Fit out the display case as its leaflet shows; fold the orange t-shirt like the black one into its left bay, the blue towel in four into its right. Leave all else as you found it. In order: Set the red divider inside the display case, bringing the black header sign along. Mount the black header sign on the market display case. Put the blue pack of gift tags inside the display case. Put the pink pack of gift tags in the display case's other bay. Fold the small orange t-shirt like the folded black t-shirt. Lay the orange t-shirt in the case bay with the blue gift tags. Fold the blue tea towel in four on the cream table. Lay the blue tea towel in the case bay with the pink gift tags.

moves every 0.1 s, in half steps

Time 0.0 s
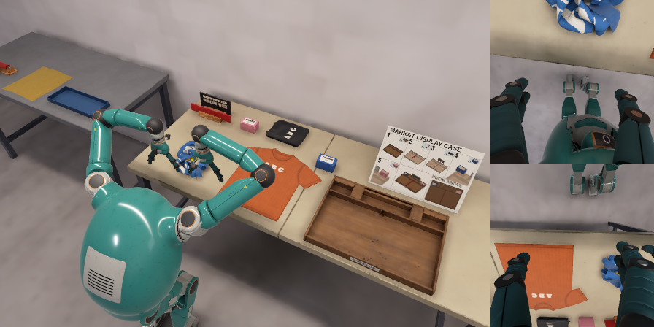C545 R450787520500600500409500541126t500425646i512574647m488574647e511747481 L397801551500600500592500460126t500575645i512426647m488426647e330756580

hold
R500496500 L500496500
R499486498e503504513 L500486500e507504505
R499474498e504500520 L499474498e509502508
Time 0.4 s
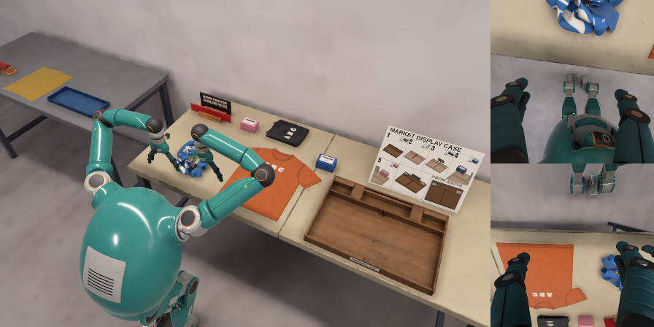C545 R450785520500600500409500541126t500425646i512574647m488574647e511747482 L397798551500600500592500460126t500575645i512426647m488426647e330756580

R500464500e503490519 L500464500502500499500e510490505
R500454500e500480516 L502454499e510480502
R499446498502500499500e498472513 L499444498e510472499
R499448498e497468508 L499446498e505466496
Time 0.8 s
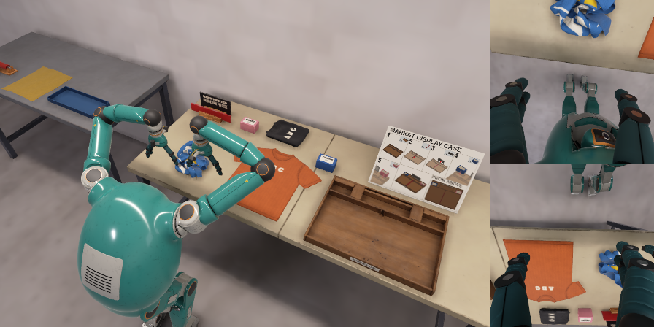C545 R450774520501600501409500541126t500425646i512574647m488574647e511743486 L397787551501600501592500460126t500575645i512426647m488426647e332752581

R499454498e497468503 L500454500e503466495
R500460500e497470500 L500460500e500468494
R500466500e499472498 L500466500e500470494
R499462498e497468497 L502462499502500499500e499466493
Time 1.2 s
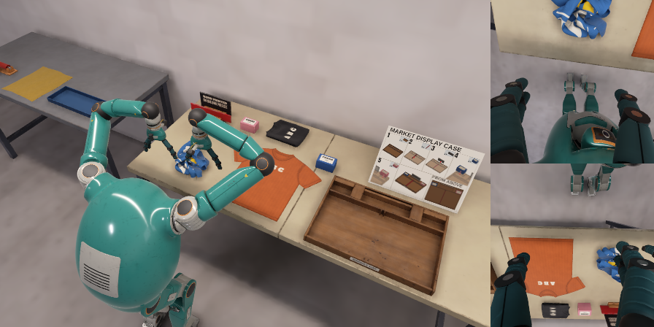C545 R450765520501600501409500541126t500425646i512574647m488574647e510736486 L397779551501600501592500460126t500575645i512426647m488426647e332745580

R499460498e496466495 L502460499e498464491
R499466498502500499500e496470495 L499466498e498468491
R500470500e497474497 L499470498e496470493
R500466500e496468493 L500466500e496466490
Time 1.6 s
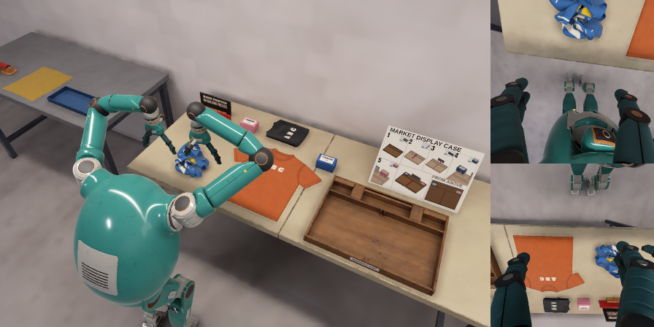C545 R450757520501600502409500541126t500425646i512574647m488574647e509730486 L397771551501600502592500460126t500575645i512426647m488426647e332738578

R499466498e495466488 L500466500e495466485
R499462498e494464487 L499462498e494462484
R500460500e493462485 L499458498502500499500e491458481
R500464500e491468487 L500464500e493464480
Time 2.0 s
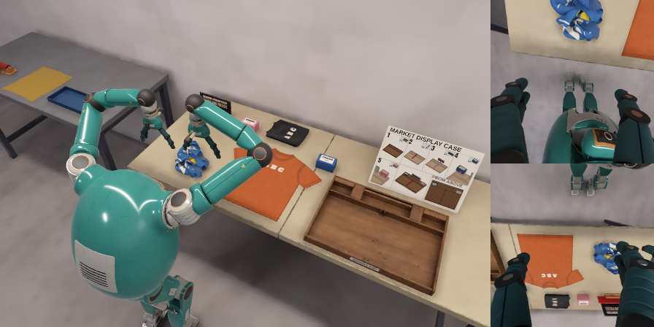C545 R450749519501600502409500541126t500425646i512574647m488574647e507721483 L396762550501600502592500460126t500575645i512426647m488426647e330729574

R500464500e488468484 L500466500e492462475
R501468502e487470479 L501468502e491462471
R503480503498500501500e486478481 L501480502498500501500e489472469
R502492506497500503500e488494489 L501494504497500503500e494488478
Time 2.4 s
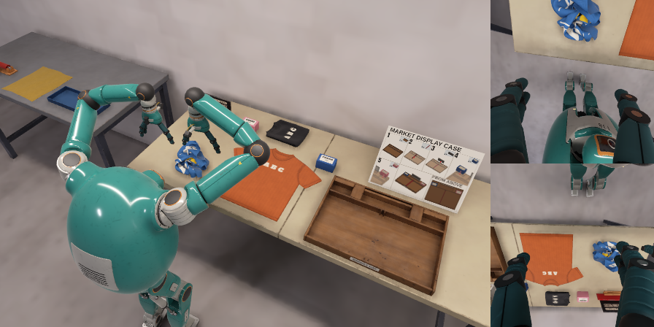C545 R450742520501600502409500541126t500425646i512574647m488574647e504715479 L396756551501600502592500460126t500575645i512426647m488426647e328722569

R502504506e494510502 L502504506497500503500e501504492
R502510506497500500500
L501498502
hold
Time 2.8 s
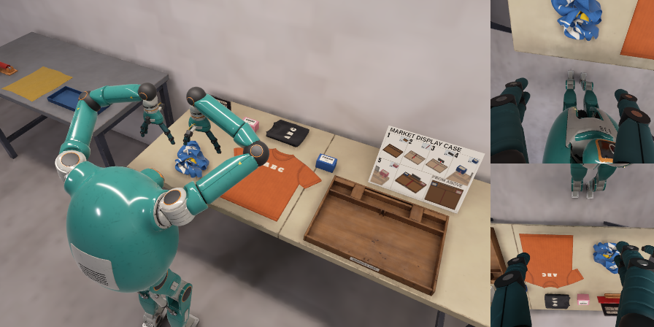C545 R451744521500600500409500541126t500425646i512574647m488574647e504717480 L397758552500600500592500460126t500575645i512426647m488426647e328723568

hold
L499496498 E500503
E500521
E500549
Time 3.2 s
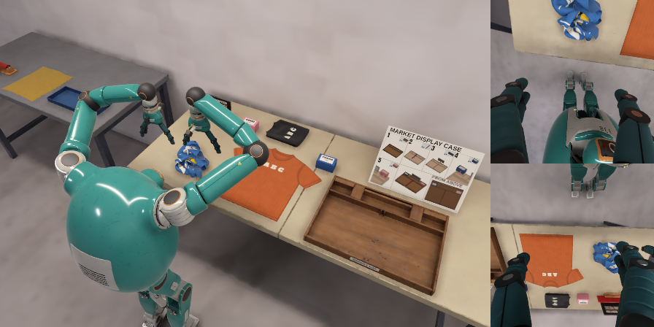C545 R451744521500600500409500541126t500425646i512574647m488574647e504717480 L397757551500600500592500460126t500575645i512426647m488426647e328723568

E500575
E500582
E500566
hold
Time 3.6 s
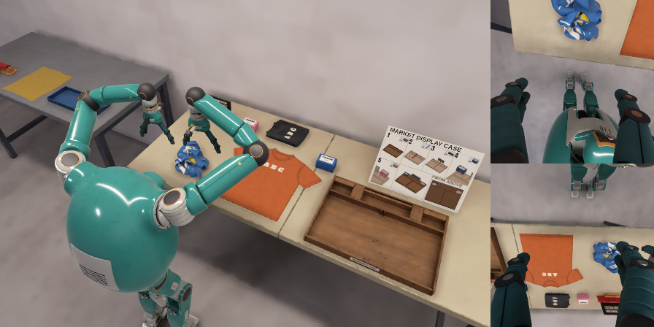C545 R450744520500600500409500541126t500425646i512574647m488574647e504716480 L397757551500600500592500460126t500575645i512426647m488426647e328723568

hold
hold
hold
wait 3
E491500
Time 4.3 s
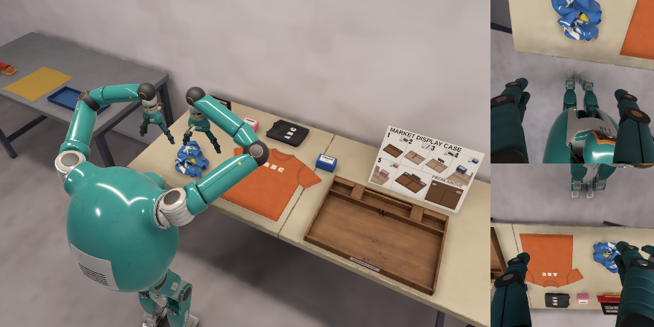C545 R450744520500600500409500541126t500425646i512574647m488574647e504716480 L397757551500600500592500460126t500575645i512426647m488426647e328722568

E467500
E435500
E409500
E401500
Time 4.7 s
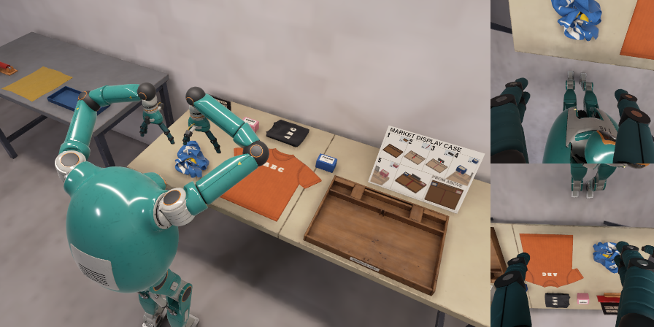C545 R450744520500600500409500541126t500425646i512574647m488574647e504716480 L397757551500600500592500460126t500575645i512426647m488426647e328722568

E416500
E447500
hold
hold
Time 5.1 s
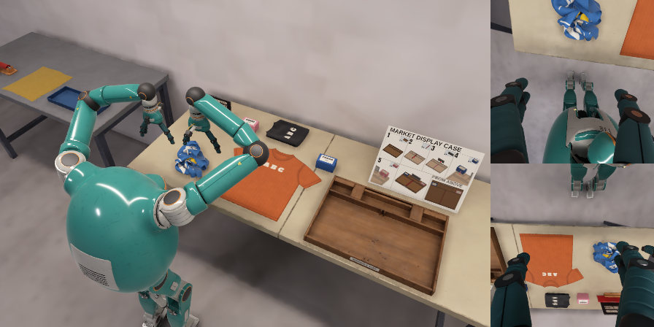C545 R450744520500600500409500541126t500425646i512574647m488574647e504716480 L397757551500600500592500460126t500575645i512426647m488426647e328722568

hold
hold
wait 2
R500502500 L500502500498500499500
R502516505497500501500e507524515 L501518503497500501500e506524513
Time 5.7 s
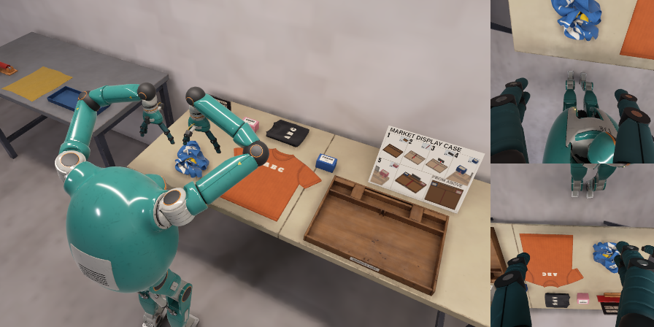C545 R450744520500600500409500541126t500425646i512574647m488574647e504716480 L397757551500600500592500460126t500575645i512426647m488426647e328723568

R504536508497500503500e513554534 L502538505496500501500e515552529
R504554508495500502500e519574547 L502554505495500502500e519572541
R501552503e518566540 L501552503e520574539
R499544497e516550527 L498544499e520566533
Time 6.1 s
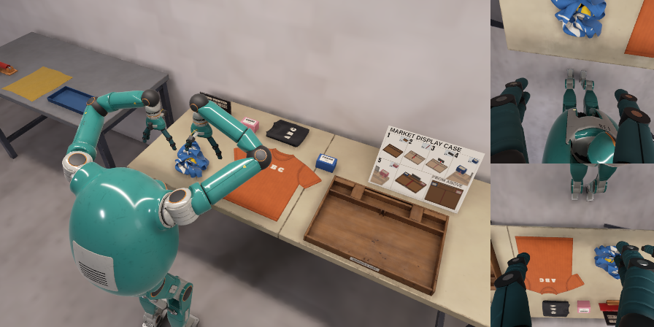C545 R451755522499600497409500541126t500425646i512574647m488574647e507730488 L397768552499600497592500460126t500575645i512426647m488426647e332737575

R498536493e512542519 L499536497503500499500e518558528
R498536495e510540519 L499536497e519556524
R497536497502500501500e509540516 L499536497e519556519
R499532497e506536513 L499532497502500501500e517550517
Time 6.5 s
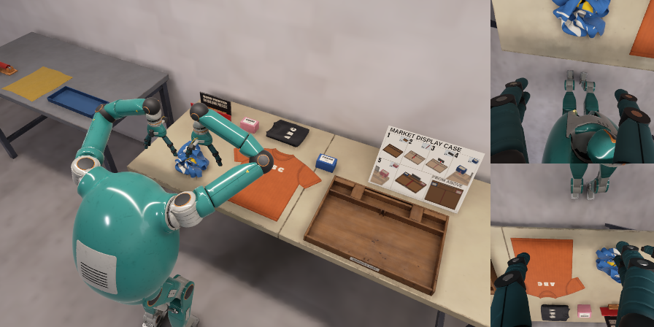C545 R451763521499600498409500541126t500425646i512574647m488574647e510740492 L397776552499600498592500460126t500575645i512426647m488426647e335750580

R499528497503500499500e504530512 L499528497503500499500e516544514
R499526497e502532513 L499526496503500499500e517542512
R498516495e500524511 L499516497e514528509
R499502497503500499500 L501502498
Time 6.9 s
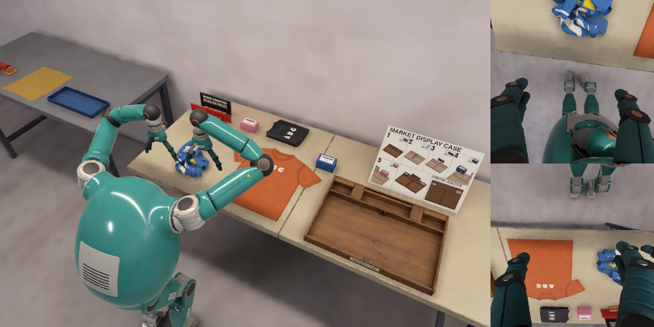C545 R451769521500600500409500541126t500425646i512574647m488574647e510746494 L397782551500600500592500460126t500575645i512426647m488426647e339758583

hold
L500498500501500498500
R500504500 L499504502500500500500
hold
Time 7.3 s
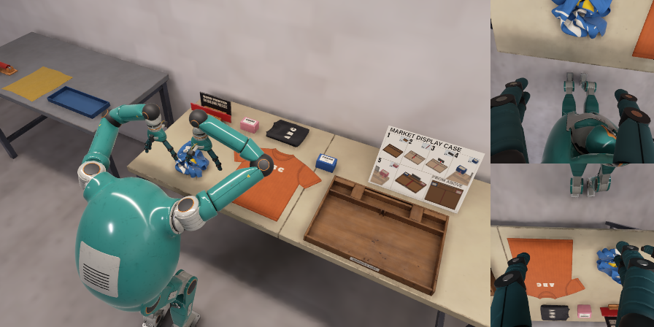C545 R450768520500600501409500541126t500425646i512574647m488574647e510746494 L397782551501600500592500460126t500575645i512426647m488426647e339758583

B500500499
B501502493
B503504484
L500502500 B505507474
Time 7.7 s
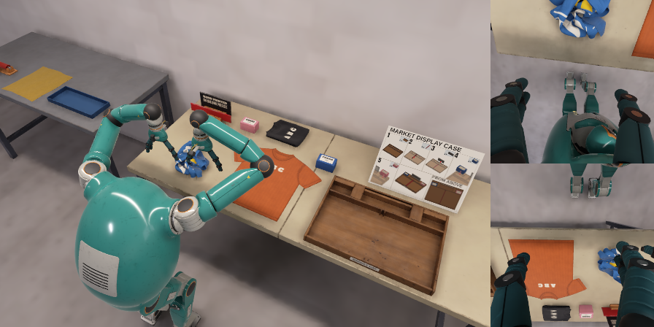C545 R451768519500600501410500543126t500425646i512574647m488574647e510746492 L398782552500600500591500458126t500575645i512426647m488426647e341758585

B507510464
B509512454
B511514446
B513516439
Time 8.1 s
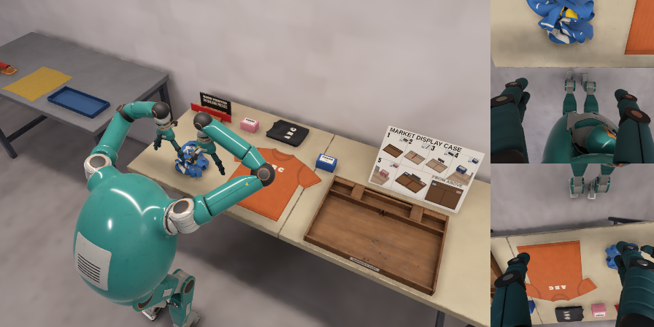C545 R455768516500600501415500552126t500425646i512574647m488574647e510746480 L406782554500600500586500448126t500575645i512426647m488426647e355758594

B514517433
B515518427
B515519423
B516520421
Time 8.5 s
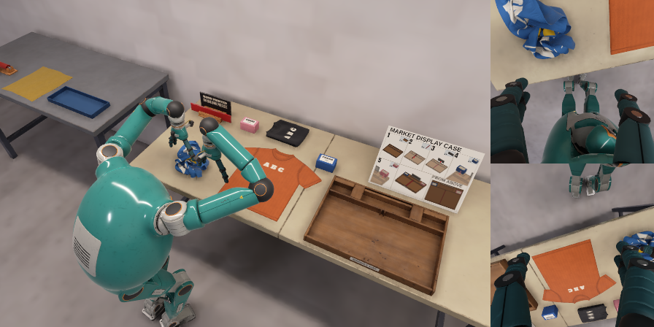C545 R462768507500600501430500571126t500425646i512574647m488574647e508746461 L423782555500600500571500429126t500575645i512426647m488426647e381758606

B516520420
B516520421
B516519422
B516519425
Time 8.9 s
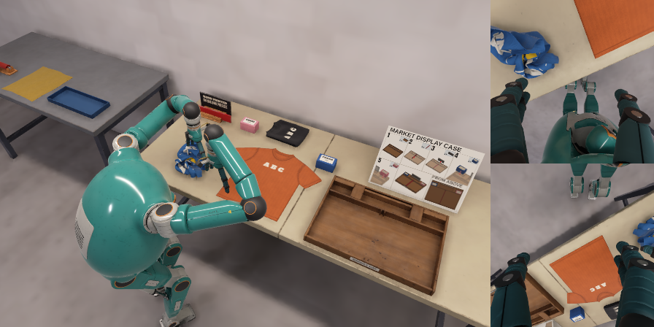C545 R466768497501600500449500586126t500425646i512574647m488574647e500746441 L440782553500600500552500414126t500575645i512426647m488426647e411758612

B515518428
B513517434
B512515441
B510513448
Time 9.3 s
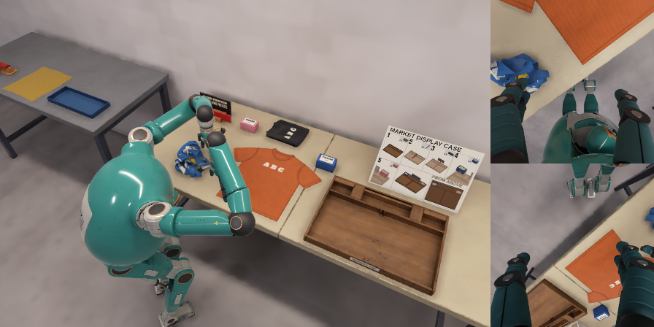C545 R468768487501600500467500594126t500425646i512574647m488574647e490746426 L454782547500600500534500406126t500575645i512426647m488426647e437758611

B508511456
B507509466
B505507475
B503504485
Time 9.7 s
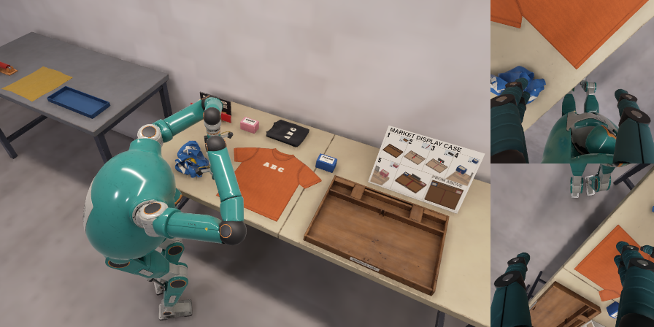C545 R468769482501600500478500597126t500425646i512574647m488574647e483746419 L461782543500600500523500403126t500575645i512426647m488426647e451758609

hold
hold
hold
hold
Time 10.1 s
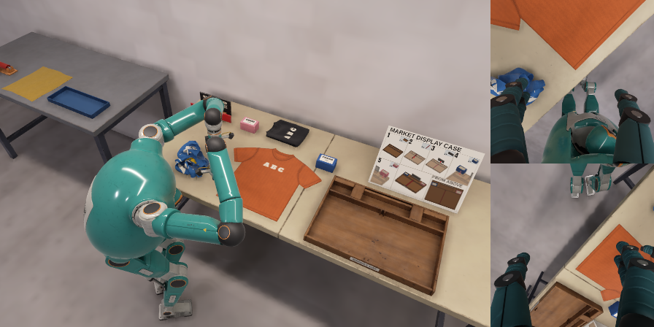C545 R468769481501600500479500598126t500425646i512574647m488574647e483746418 L461782543500600500522500402126t500575645i512426647m488426647e452758608

hold
E508499
E528498
E557497
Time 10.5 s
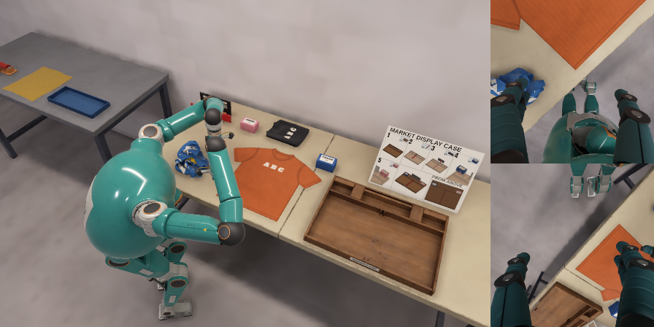C545 R468769481501600500479500598126t500425646i512574647m488574647e483746418 L461782543500600500522500402126t500575645i512426647m488426647e452758608

E588495
E616493
E638491
E654490
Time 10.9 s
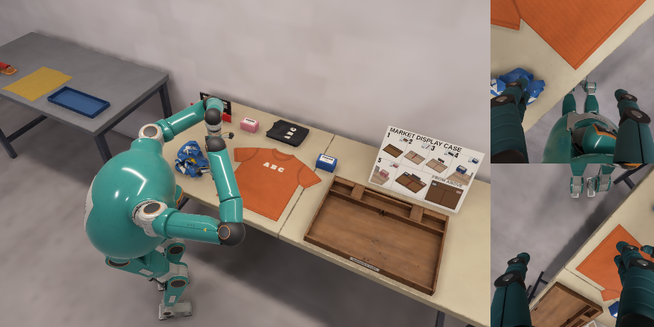C545 R468769481501600500479500598126t500425646i512574647m488574647e483746418 L461782543500600500522500402126t500575645i512426647m488426647e452758608

E661490
E660490
E651491
E634492
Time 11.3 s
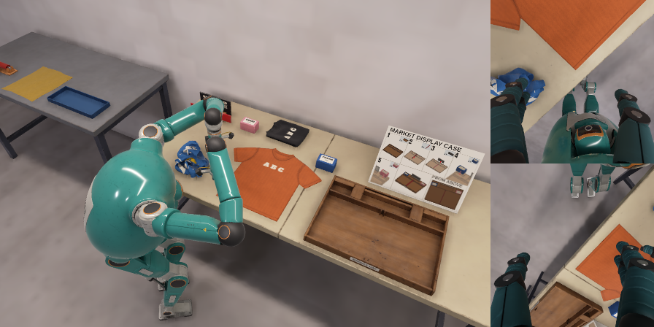C545 R468769481501600500479500598126t500425646i512574647m488574647e483746418 L461782543500600500522500402126t500575645i512426647m488426647e452758608

E609493
E579495
E546497
hold
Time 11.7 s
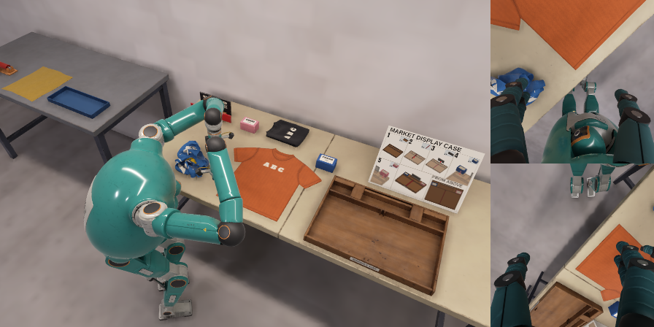C545 R468769481501600500479500598126t500425646i512574647m488574647e483746418 L461782543500600500522500402126t500575645i512426647m488426647e452758608

hold
hold
hold
hold
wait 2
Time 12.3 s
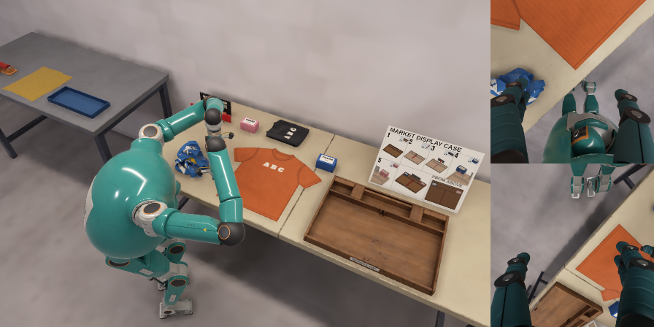C545 R468769481501600500479500598126t500425646i512574647m488574647e483746418 L461782543500600500522500402126t500575645i512426647m488426647e452758608

B503505500
B508513500
B513520500
B514522500
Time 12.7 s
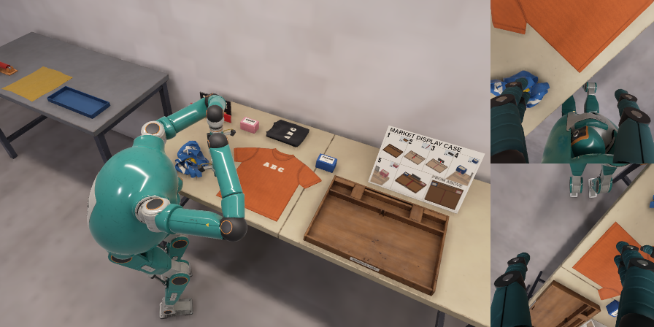C545 R470768486501600500479500598126t500425646i512574647m488574647e484746423 L463782548500600500522500402126t500575645i512426647m488426647e454758614

B511518500
B506510500
hold
hold
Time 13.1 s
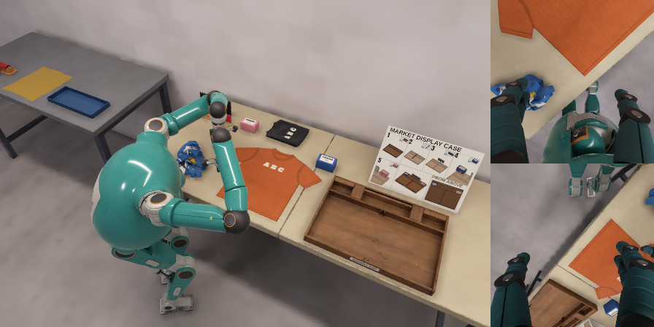C545 R472769492501600500479500598126t500425646i512574647m488574647e487746429 L465782554500600500522500402126t500575645i512426647m488426647e456758620

hold
hold
hold
hold
hold
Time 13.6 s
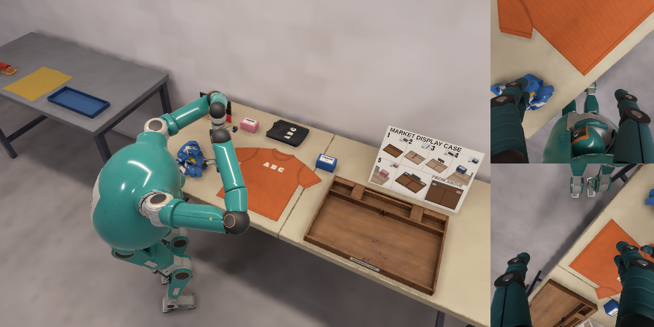C545 R472769492501600500479500598126t500425646i512574647m488574647e486746429 L465782554500600500522500402126t500575645i512426647m488426647e456758619

L486500530500486500500t500494500i500506500m500506500e469480537
L471500562500472500500t500488500i500512500m500512500e433460574
L466500576500466500500t500488500i500512500m500512500e421470581
L468502575500466500500t500490500i500511500m500511500
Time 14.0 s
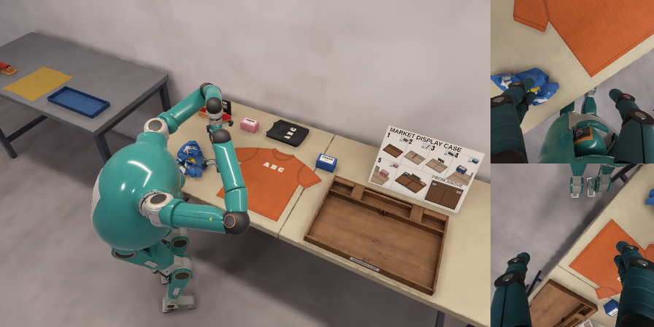C545 R472769492500600500479500598126t500425646i512574647m488574647e486746429 L461782562500600500535500406114t500566646i512435647m488435647e445753631

L470500572500466500500t500493500i500511500m500511500
L470500572501466502500t500495500i500511500m500511500
L471500573501466502500t500495500i500511500m500511500
L474502574500468500500t500494500i500511500m500511500
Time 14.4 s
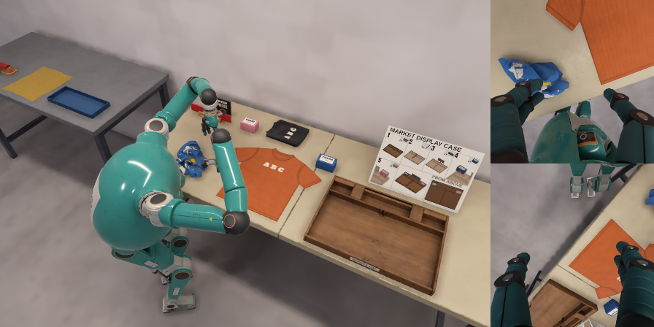C545 R472769492500600500479500598126t500425646i512574647m488574647e486746429 L454782578500600500558500418092t500558646i512448647m488448647e427752644

L475502573500468500500t500492500i500511500m500511500
L476502574501466502500t500492500i500511500m500511500
L478502573501466502500t500491500i500512500m500512500
L480502572500466500500t500491500i500505500m500505500
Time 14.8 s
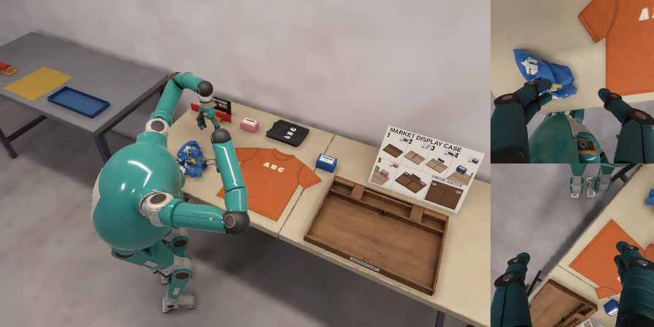C545 R472769492500600500479500598126t500425646i512574647m488574647e486746429 L448783596500600500578500438068t500548646i512463647m488463647e405750651

L480502572500466500500t500491500i500505500m500505500
L481502574502468499500t500491500i500504500m500504500
L483502573503468501500t500500499i500502499m500502499
L486502571501466502500t500491498i500509498m500509498
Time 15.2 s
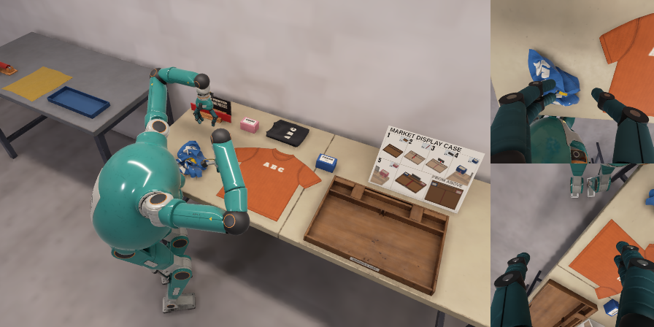C545 R472769492501600500479500598126t500425646i512574647m488574647e486746429 L443783612500600500591500459053t500538646i512468647m488468647e382743650

L489502571500466500500t500496500i500501500m500501500e434480483
L489504571500466500500t500495500e444484483
L489504571502466499500t500495500i500502500m500502500e456486483
L491504572502466499500t500498500i500499500m500499500
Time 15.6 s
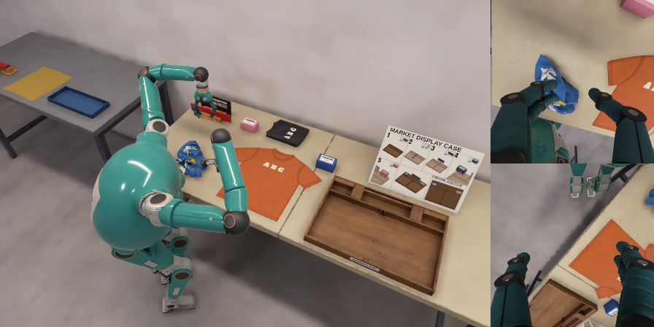C545 R472768492501600500479500598126t500425646i512574647m488574647e486746429 L441784627500600500599500484046t500533645i512470647m488470647e370739646

L493504571500468500500
L496504571501468502500
L498504570503466501500
L499504569502466499500
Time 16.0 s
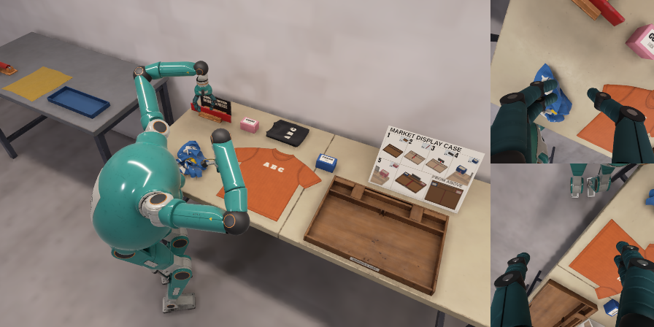C545 R472769492501600500479500598126t500425646i512574647m488574647e486746429 L439785643500600500600500509045t500532645i512470646m488470646e366737643

L499508569500466500500
L498510570501466502500
L500510571503466501500
L503510572502466499500e513508509
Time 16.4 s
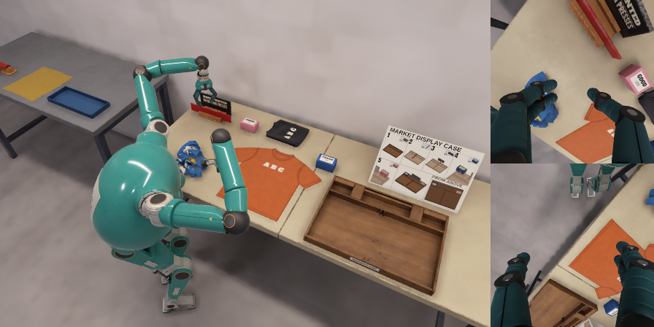C545 R472769492501600500479500598126t500425646i512574647m488574647e486746429 L439786658500600500594500534045t500532645i512470646m488470646e367737643

L503512572500468500500
L505514571500468500500
L505516571503466501500
L506514572503466501500
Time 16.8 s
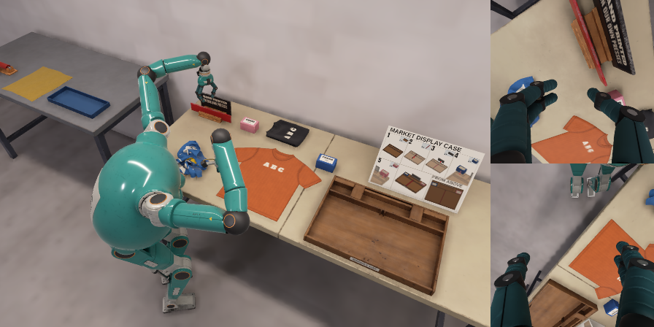C545 R472769492501600500479500598126t500425646i512574647m488574647e486746429 L439789674500600500582500557045t500532645i512470646m488470646e371739646

L508514571502466499500
L510516572500466500500
L510518572501468502500
L513518572503468501500
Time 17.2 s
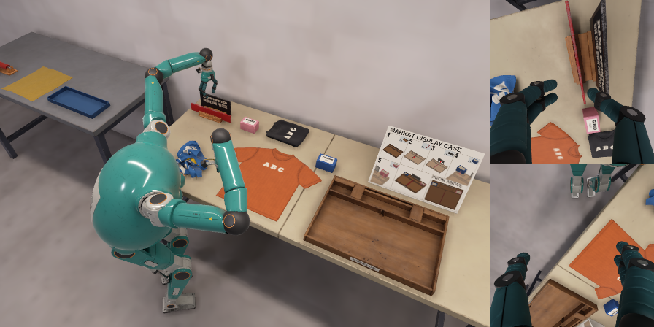C545 R472769492501600500479500598126t500425646i512574647m488574647e486746429 L441793689500600499566501576045t500532645i512470646m488470646e380744650

L515516571502466499500
L514514567502468499500
L510510541503480501500
hold
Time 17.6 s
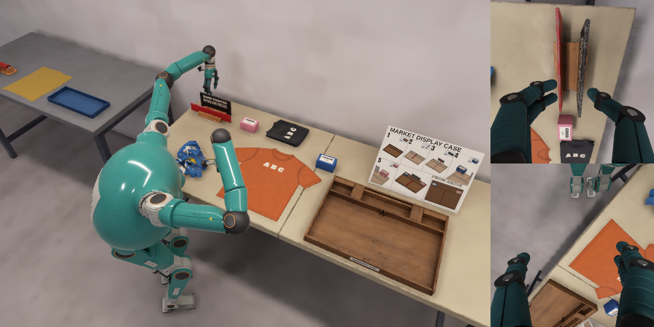C545 R472769492501600500479500598126t500425646i512574647m488574647e486746429 L444795702500600499549501587045t500532645i512470646m488470646e390751653

hold
hold
L505518516500500500500t500496500i500504500m500504500
L512538530t500495500i500505500m500505500
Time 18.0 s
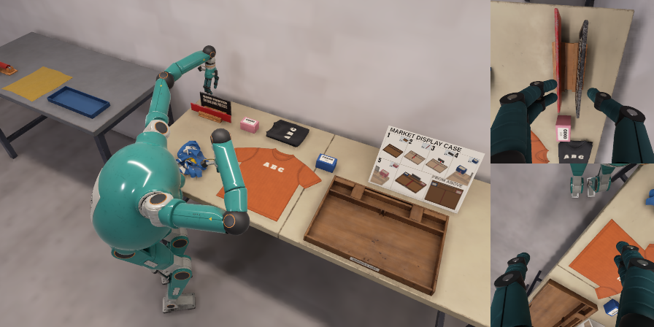C545 R472768492501600500479500598126t500425646i512574647m488574647e486746429 L444797704500600500548500588044t500531645i512470646m488470646e391752653

L514548529
L508548521500498500500t500497500
L504550510t500488497i500509498m500509498
L499552503t500496499i500503499m500503499
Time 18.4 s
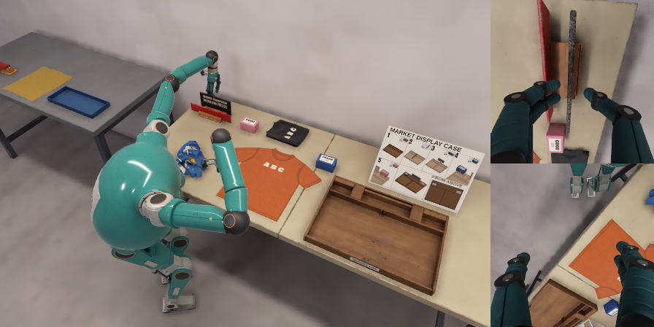C545 R472769492501600500479500598126t500425646i512574647m488574647e486746429 L446806708500600500547500588035t500526645i512474646m488474646e396757654

L500554500t500490497i500508498m500508498
L500552500t500505501i500497501m500497501
L500532500t500506502
L500510500
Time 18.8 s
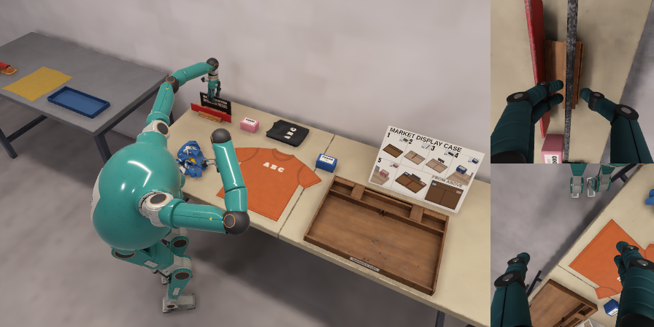C545 R472769492501600500479500598126t500425646i512574647m488574647e486746429 L446817708500600500547500588028t500523644i512478646m488478646e395759654

Lt500503501
hold
Lt500496500i500503500m500503500
L499500498t500495500i500504500m500504500
L498500497t500495500
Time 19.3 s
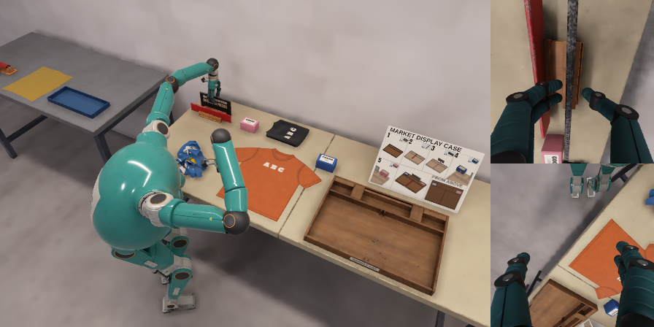C545 R472769492501600500479500598126t500425646i512574647m488574647e486746429 L446817708500600500547500588029t500524645i512477646m488477646e395759654

L498500497t500495500i500504500m500504500
Lt500495500i500504500m500504500
Lt500495500i500504500m500504500
Lt500495500i500504500m500504500
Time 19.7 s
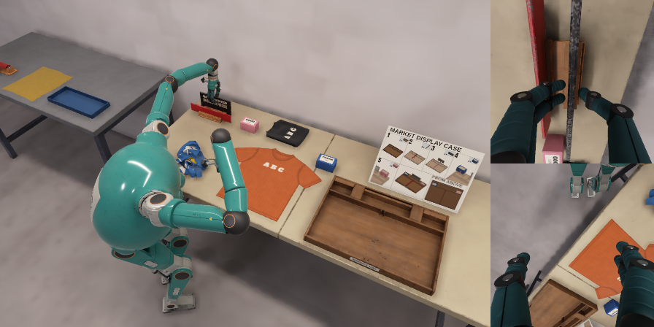C545 R472769492501600500479500598126t500425646i512574647m488574647e486746429 L446817708500600500547500588017t500517645i512482646m488482646e394758654

Lt500495500i500504500m500504500
Lt500495500i500504500m500504500
Lt500495500i500504500m500504500
Lt500495500i500504500m500504500
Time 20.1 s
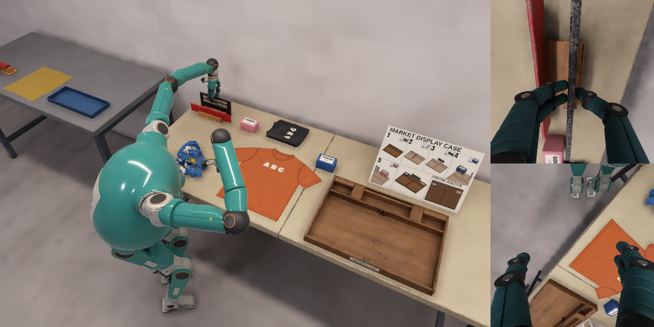C545 R472769492501600500479500598126t500425646i512574647m488574647e486746429 L446817708500600500547500588007t500511645i512487646m488487646e394758654

Lt500498500i500504500m500504500
Lt500495498i500503499m500503499
Lt500486493i500510496m500510496
Lt500477487i500517492m500517492
Lt500476485i500519491m500519491
